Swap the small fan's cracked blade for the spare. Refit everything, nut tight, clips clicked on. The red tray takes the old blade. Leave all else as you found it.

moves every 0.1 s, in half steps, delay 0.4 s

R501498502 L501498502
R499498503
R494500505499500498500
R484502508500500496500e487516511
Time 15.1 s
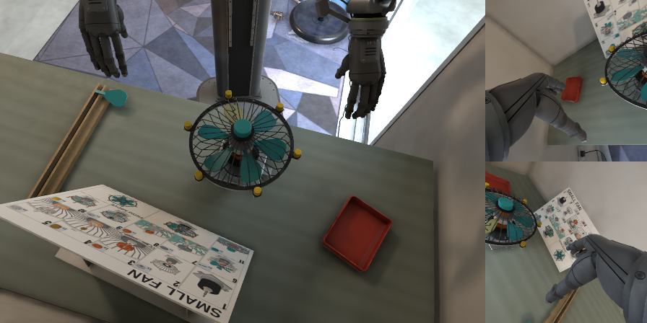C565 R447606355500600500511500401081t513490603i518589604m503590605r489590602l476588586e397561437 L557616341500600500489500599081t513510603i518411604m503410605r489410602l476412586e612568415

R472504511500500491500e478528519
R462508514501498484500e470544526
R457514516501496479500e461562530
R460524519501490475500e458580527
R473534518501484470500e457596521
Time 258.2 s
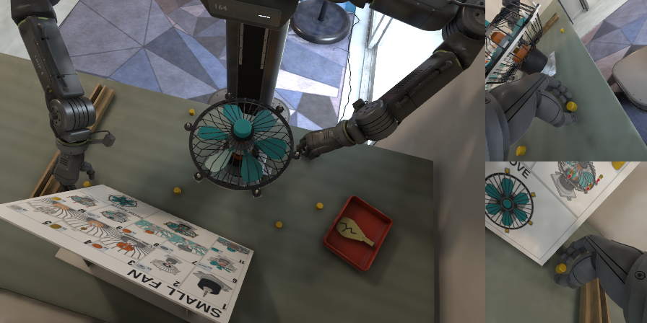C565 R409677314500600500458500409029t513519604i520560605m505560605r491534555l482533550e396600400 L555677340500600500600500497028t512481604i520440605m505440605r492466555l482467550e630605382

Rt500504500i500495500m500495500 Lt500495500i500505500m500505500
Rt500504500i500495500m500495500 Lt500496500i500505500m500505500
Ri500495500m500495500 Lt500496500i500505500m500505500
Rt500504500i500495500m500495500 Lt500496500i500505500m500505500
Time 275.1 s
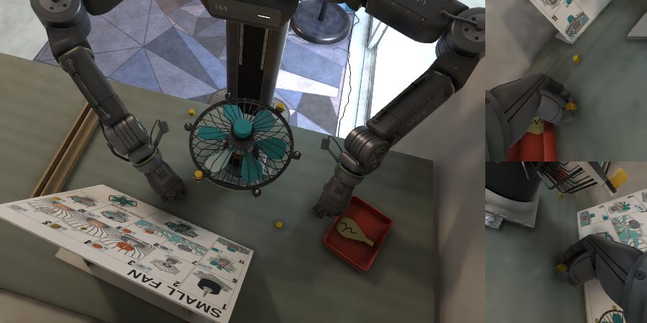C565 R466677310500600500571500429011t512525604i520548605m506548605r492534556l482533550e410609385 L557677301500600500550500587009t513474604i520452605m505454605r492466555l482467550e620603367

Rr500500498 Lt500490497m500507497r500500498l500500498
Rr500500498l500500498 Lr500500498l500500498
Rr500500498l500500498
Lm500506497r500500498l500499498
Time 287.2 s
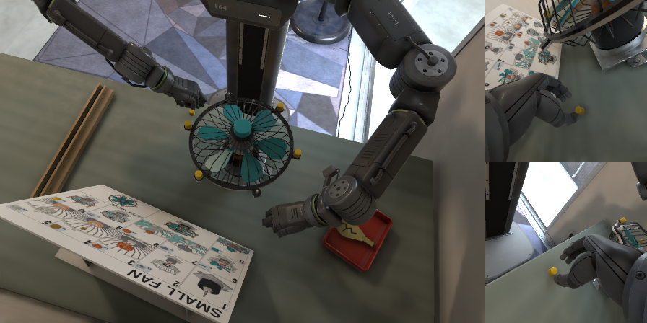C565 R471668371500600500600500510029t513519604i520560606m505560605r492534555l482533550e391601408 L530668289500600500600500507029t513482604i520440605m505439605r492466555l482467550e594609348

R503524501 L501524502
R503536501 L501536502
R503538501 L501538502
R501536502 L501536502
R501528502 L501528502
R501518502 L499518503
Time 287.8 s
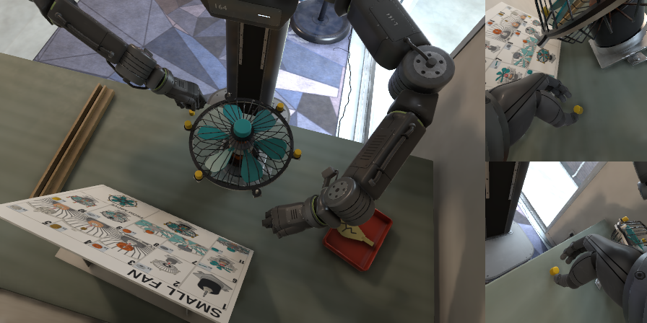C565 R471671371500600500600500510029t513519604i520560606m505560605r492534555l482533550e392603408 L530671289500600500600500507029t513482604i520440605m505439605r492466555l482467550e593610348

hold
hold
R499500503t500503500i500496500m500497500 L501500502t500498500i500502500m500502500
Rt500505500i500494500m500495500 Lt500496500i500504500m500505500
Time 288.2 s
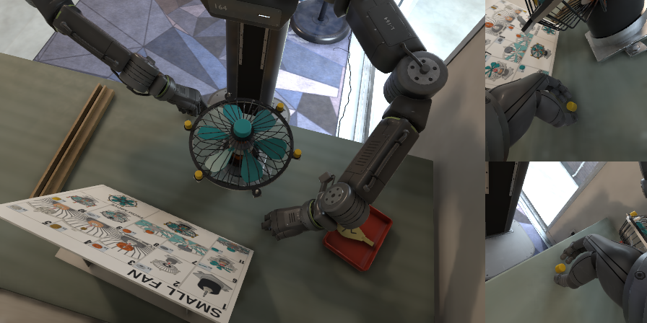C565 R471676371500600500600500510029t513519604i520560606m505560605r492534555l482533550e392605407 L530676289500600500600500507029t513482604i520440605m505439605r492466555l482467550e593613348

Ri500493500m500495500 Lt500496500
Rt500504500i500493500m500494500 Lt500496500i500504500m500505500
Rt500504500i500493500m500494500 Lt500496500i500504500m500505500
Rt499504500i500493500m500494500 Li500504500m500505500
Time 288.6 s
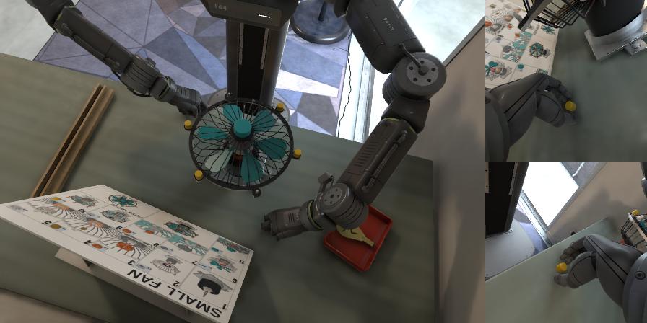C565 R471677371500600500600500510024t513521604i520557606m505558605r492534555l482533550e392606407 L530677289500600500600500507026t513480604i520441605m505441605r492466555l482467550e592614348

Rt499504500i499493500m500494500 Lt500497500i500504500m500505500
Ri499493499m500494500 Lt500496500i500504500m500505500
Rt501504499i499497499m500498499 Li500504500m500505500
Rt502511496i499496497m500497497r500500498l501500498 Lt500496500i500504500m500505500
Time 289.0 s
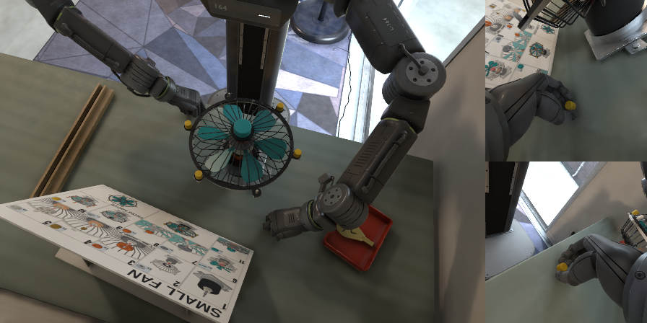C565 R471677371500600500600500510012t513526605i520549606m505551606r492534555l482533550e392606407 L530677289500600500600500507016t513475604i520446605m505448605r492466555l482467550e592614348

Rt502518494i498494497m500495496 Lt500501500i500505500m501500500
Rt502518494i498492497m500493496r500500497 Lt500495499i499501500m500502499
Rt501516495i498491497m499492497l500500498 Lt501488496i499503498m500505497r500500498l500500499
Rt501515495i498490496r500500498 Lt501483494i499504497m499507496l500500498
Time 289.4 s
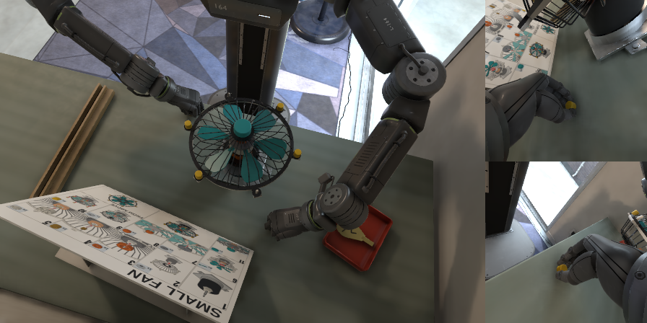C565 R471677371500600500600500510009t513526605i520546606m505549606r492534555l482533550e392606407 L530677289500600500600500507010t513474605i520450605m505452606r492466555l482467550e592614348

Rm499492496r500500498l500500498 Lt501488496i499505498m500505497r500500497
Rr500500498l501500498 Li499506498m500506497l501500498
Lr500500498l501500498
Ri498492497r500500498l500501498 Lr500500498
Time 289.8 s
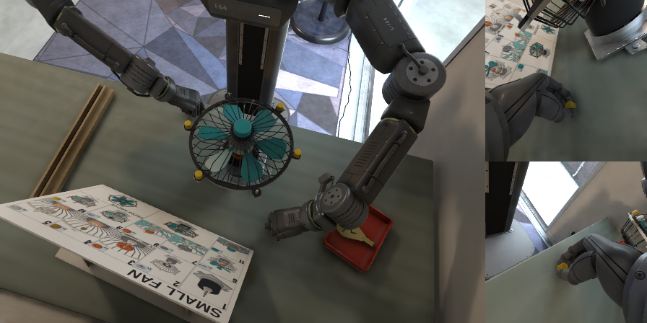C565 R471677371500600500600500510007t513528604i520546606m505549605r492534552l482533547e392606407 L530677289500600500600500507008t513472604i520450605m505452605r492466554l482467549e592614348

hold
Lr500500498l500500498
Rr500501498l500501499
R501490502 L499488503
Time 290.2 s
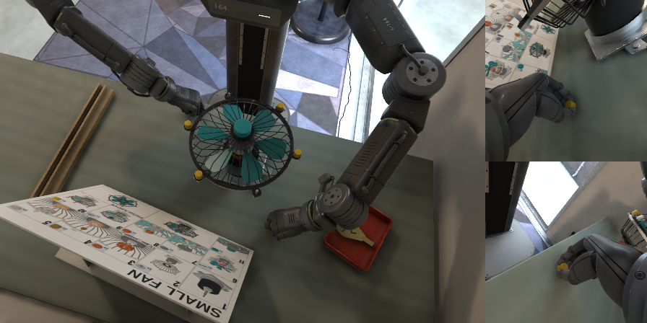C565 R471677371500600500600500510006t512528604i521545605m505549605r492534550l483533545e392606407 L530677289500600500600500507007t513471604i520450605m505452605r492466552l483467546e592614348

R501474502 L499470503r500499498l500499498
R503450501e498472505 L497444504e503468496
R504426500r499501499l500500499 L493414508
R513404498 L487388511
R522386496 L485372514r499499499l500499500
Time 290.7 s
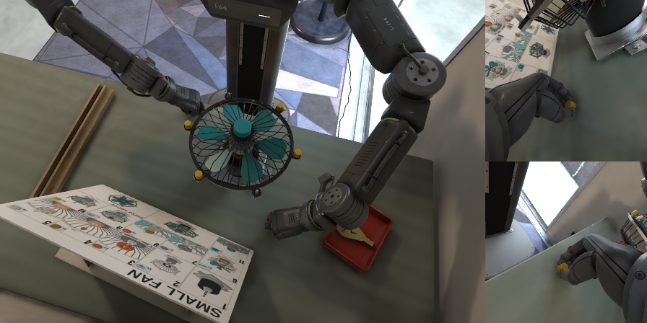C565 R471676371500600500600500510006t512528604i521545606m505549605r492534548l482535544e392606407 L530676289500600500600500507007t513471604i520450605m505452605r492466550l482467544e592614348

R536380492e515444484 L479362517
R549380487e525438470 L474362519t501488496i498507498m499507497e496436500
R564386480500502500500 L460378528t501487496m499508497r500499499
R574394478 L441410539t501486496i498508498
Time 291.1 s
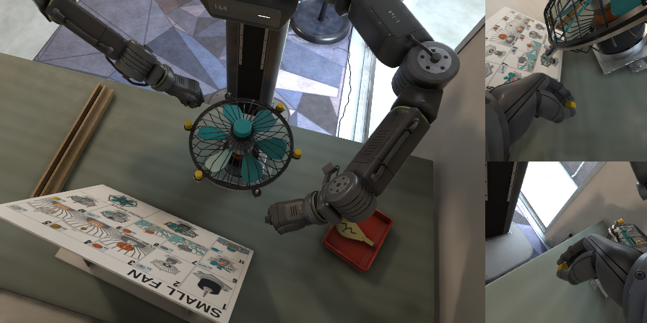C565 R472662370500600500600500510006t512528604i521545606m505549605r491535547l482535543e392599408 L528660290500600499600500507007t513471604i520450605m505452605r492465548l482465543e595605348

R584416475 L435448545t501489497i499507498m500506498
R588448475500502500500e565462433 L440478540i499506498
R582478476e562472439 L458494529t500489496
R566496481 L477500518
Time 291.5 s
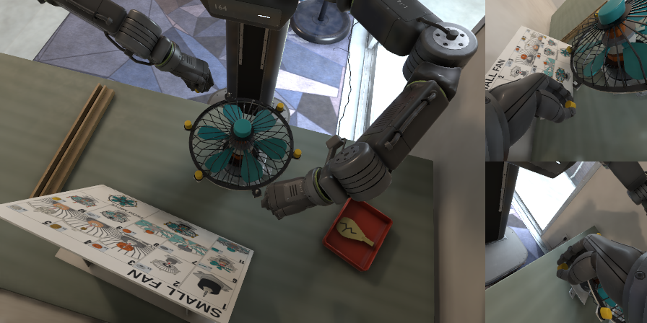C565 R482642367500600500600500509006t512528604i521545606m505549605r491535547l482535543e397588402 L522639294501600499600499507007t513472604i520451605m505453605r491464547l482465543e594595349

R545504487499502498500
hold
R509502500
hold
